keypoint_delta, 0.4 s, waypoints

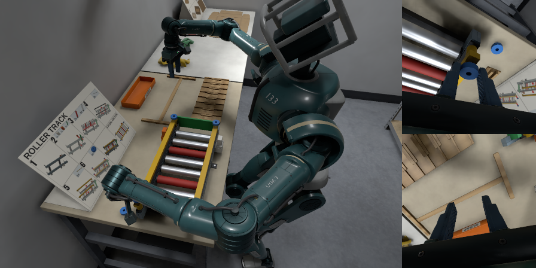R -120 613 1024, 0 100 0, -46 0 -89, 42. L -207 712 435, -1 94 34, -100 1 -5, 28. Base. Camera 843, 0 70 71, 100 0 0

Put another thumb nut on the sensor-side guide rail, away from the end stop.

L500508500511499501490500500 B500500500
